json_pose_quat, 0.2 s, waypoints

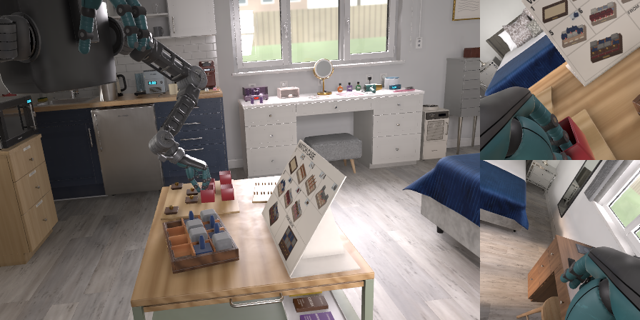R 598 -447 607, 0 0 -100, 100 0 0, 96, tips 15 -12 123, 21 106 124, 4 106 125, -13 107 122. L 295 248 93, 10 5 -99, -87 -49 -11, 0, tips 15 -39 125, 24 -52 126, 6 -53 125, -10 -40 61. Base. Camera 1032 -936 590, -42 87 -28, 91 41 -7
{"right": {"position": [0.598, -0.447, 0.607], "rotation": [0.001, -0.706, -0.708, -0.001], "gripper": 0.096, "thumb": [0.015, -0.012, 0.123], "index": [0.021, 0.106, 0.124], "middle": [0.004, 0.106, 0.125], "ring": [-0.013, 0.107, 0.122]}, "left": {"position": [0.295, 0.248, 0.093], "rotation": [0.048, -0.862, 0.503, -0.030], "gripper": 0.000, "thumb": [0.015, -0.039, 0.125], "index": [0.024, -0.052, 0.126], "middle": [0.006, -0.053, 0.125], "ring": [-0.010, -0.040, 0.061]}, "base": [0.000, 0.000, 0.000]}

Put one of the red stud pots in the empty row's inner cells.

{"right": {"position": [0.598, -0.448, 0.606]}, "left": {"position": [0.302, 0.217, 0.132], "rotation": [0.056, -0.869, 0.491, -0.025], "thumb": [0.016, -0.052, 0.121], "index": [0.022, -0.046, 0.123], "middle": [0.006, -0.048, 0.123], "ring": [-0.010, -0.041, 0.058]}}
